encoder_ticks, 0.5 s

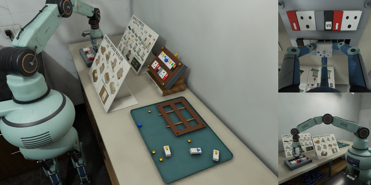R joints 36 62 53 3 61 -15, 542 -394 84, 0 0 -100, 93 -37 0, 44, tips 0 -32 146, 27 15 146, -24 13 145. Torso joints 317. Base. Camera -878 -252 792, 73 -24 -64, -32 -95 0
2454,2749,2656,2084,2746,1874,44,0,-32,146,27,15,146,-24,13,145,317,0,0,2048

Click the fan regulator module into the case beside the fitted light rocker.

2454,2772,2643,2086,2743,1877,30,1,-17,141,11,0,138,-17,8,143,317,0,0,2048
